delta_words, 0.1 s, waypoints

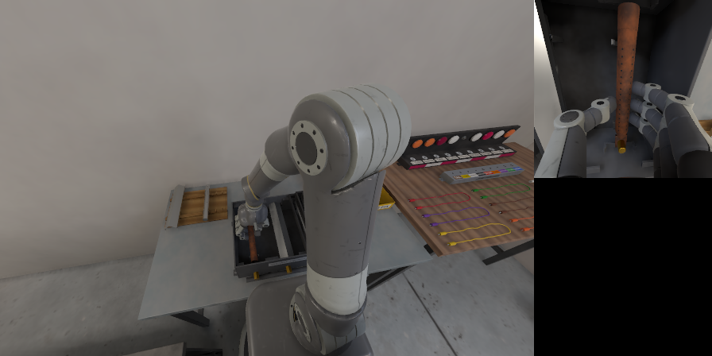R -69 706 374, -12 99 -2, -98 -12 -17, 19, tips 0 -21 175, 30 20 178, 0 20 178, -30 20 178. Base. Camera 789, 0 72 70, 100 0 0

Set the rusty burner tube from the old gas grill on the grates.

R right 7 up 69 away 1 tipleft 1 close 14t500523489i500486494m500486495r500485494 B499500500
